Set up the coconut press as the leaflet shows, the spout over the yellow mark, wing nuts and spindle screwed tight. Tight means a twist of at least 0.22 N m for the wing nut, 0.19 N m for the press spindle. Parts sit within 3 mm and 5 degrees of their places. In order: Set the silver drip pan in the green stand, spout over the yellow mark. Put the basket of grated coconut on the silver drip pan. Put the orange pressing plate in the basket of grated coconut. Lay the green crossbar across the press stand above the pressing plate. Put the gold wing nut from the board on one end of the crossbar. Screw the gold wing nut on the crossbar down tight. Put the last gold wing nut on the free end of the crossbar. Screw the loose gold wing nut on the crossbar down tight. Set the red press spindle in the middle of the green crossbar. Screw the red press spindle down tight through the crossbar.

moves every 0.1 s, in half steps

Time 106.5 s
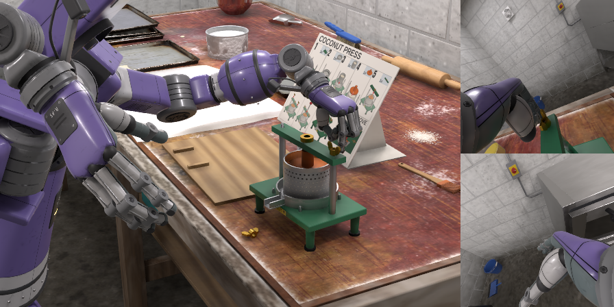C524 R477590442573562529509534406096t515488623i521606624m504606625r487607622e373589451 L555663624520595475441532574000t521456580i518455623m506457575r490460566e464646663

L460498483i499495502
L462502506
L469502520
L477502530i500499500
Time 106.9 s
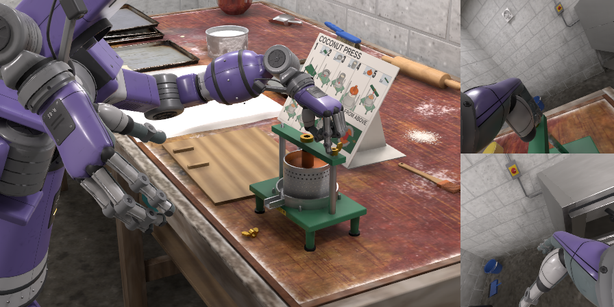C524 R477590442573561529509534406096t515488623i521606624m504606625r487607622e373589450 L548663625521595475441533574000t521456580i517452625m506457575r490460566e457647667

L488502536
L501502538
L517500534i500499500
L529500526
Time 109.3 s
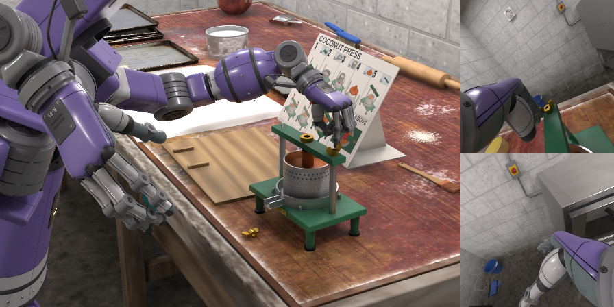C524 R477590442573561529509534406096t515488623i521606624m504606625r487607622e373589450 L555663632520595474441533574000t521456580i518454624m506457575r490460566e462646665

L522502468i499498501
L508502463i499496501
L493500462i499498500
L478500468e481502513
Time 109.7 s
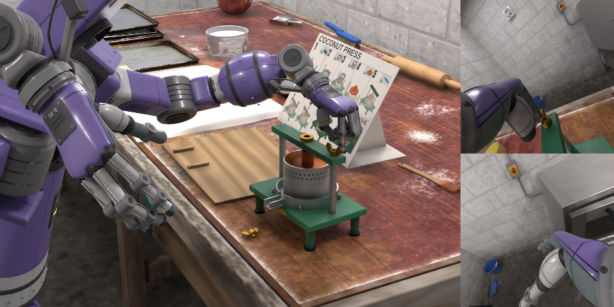C524 R477590442573562529509534406096t515488623i521606624m504606625r487607622e373589450 L556664625520595475441533574000t521456580i518454624m506457575r490460566e464647662

L468500478
L463500492i499497501
L465502504i499497501
L477500506i499497501
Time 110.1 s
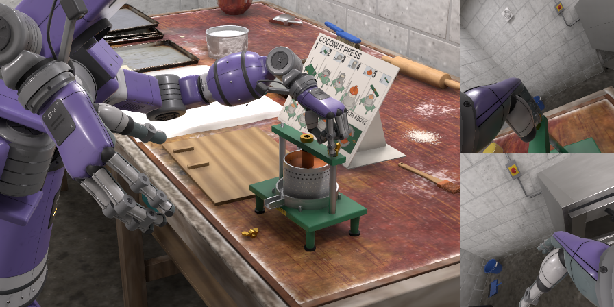C524 R477590442573561529509534406096t515488623i521606624m504606625r487607622e373589450 L549664624521595475441533574000t521456580i517450625m506457575r490460566e458647666

hold
Li500501499
Li500502499
hold
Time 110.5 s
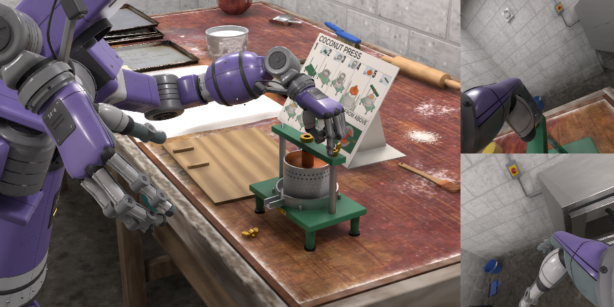C524 R477590442573561529509534406096t515488623i521606624m504606625r487607622e373589450 L549664624520595475441533574000t521456580i517449625m506457575r490460566e457647667

Li499498501
L499500503
Li499500500
L501500502i501505499
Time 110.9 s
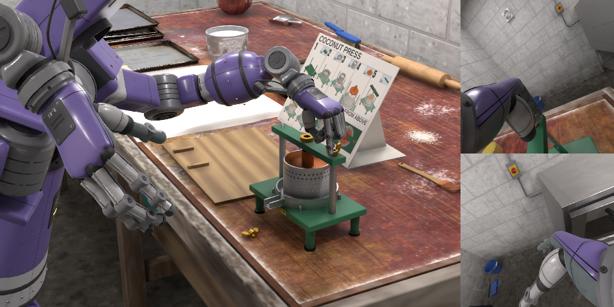C524 R477590442573561529509534406096t515488623i521606624m504606625r487607622e373589450 L548664624520595475441533574000t521456580i516448626m506457575r490460566e457647667

Li500503499
Li501504499
Li501504499
hold
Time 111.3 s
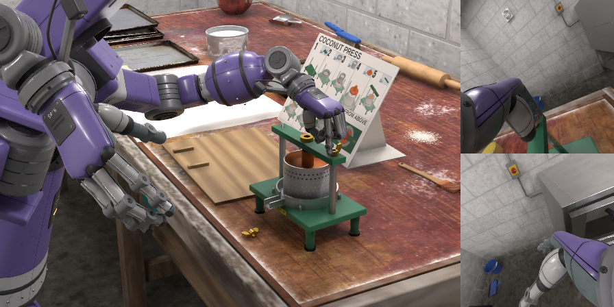C524 R477590442573561529509534406096t515488623i521606624m504606625r487607622e373589450 L549664624520595475441533574000t521456580i517451625m506457575r490460566e457647667

L495500508i500504499
L487500522
L486500524i500504499
L491500516
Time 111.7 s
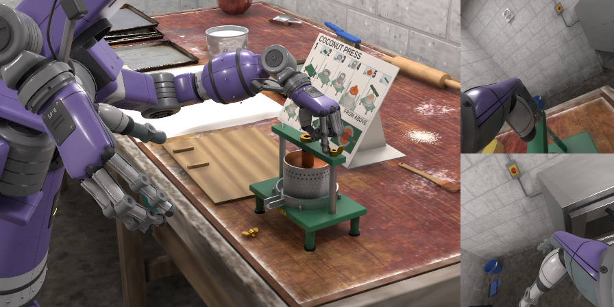C524 R477590442573561529509534406096t515488623i521606624m504606625r487607622e373589450 L547664627520595475441533574000t521456580i517452625m506457575r490460566e455646669

L498492505
L501480502
L509470497
L522464485i500503499
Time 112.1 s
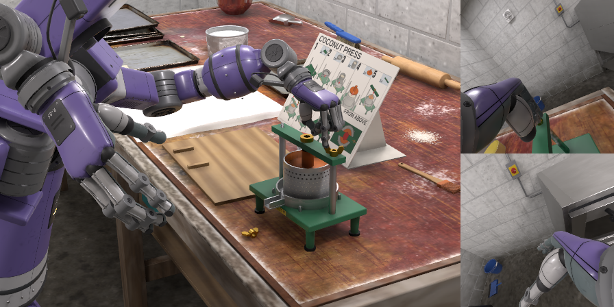C524 R476590442573561529509534406096t515488623i521606624m504606625r487607622e373589450 L548659627521595475441533574000t521456580i517454624m506457575r490460566e456645669

L530470478
L530482478i500499500
L520490484i500498501
L510496492
